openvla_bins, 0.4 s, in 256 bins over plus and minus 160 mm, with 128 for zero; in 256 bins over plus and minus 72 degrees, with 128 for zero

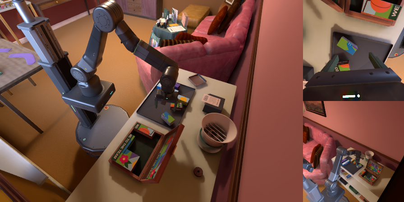R 81 38 843, 0 65 76, -98 -15 13, 96. Base. Camera 768, 0 -65 -76

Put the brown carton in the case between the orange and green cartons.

183 95 167 128 123 122 223 128 128 128
